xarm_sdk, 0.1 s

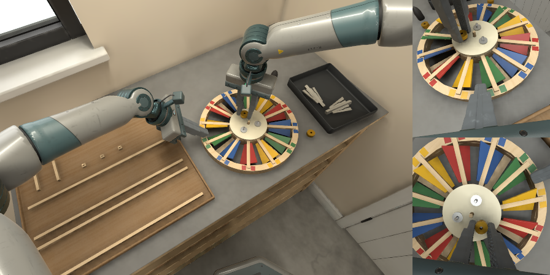R 662 -104 922, 0 0 -100, 67 75 0, 25. L 639 43 904, -3 -62 -79, -100 5 0, 0. Base. Camera 248 128 1549, 50 -12 -86, -28 -96 -3
right.set_servo_cartesian([662.2, -104.5, 921.9, -179.9, 0.0, 138.3])
right.set_gripper_position(164)
left.set_servo_cartesian([639.2, 43.0, 903.8, -179.8, -38.3, -92.9])
left.set_gripper_position(0)
base.move(0.0, 0.0, 0.0)

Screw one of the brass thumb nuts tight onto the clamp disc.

right.set_servo_cartesian([662.1, -104.1, 921.1, -179.9, 0.0, 136.8])
right.set_gripper_position(0)
left.set_servo_cartesian([638.8, 43.3, 900.3, -180.0, -37.9, -92.8])
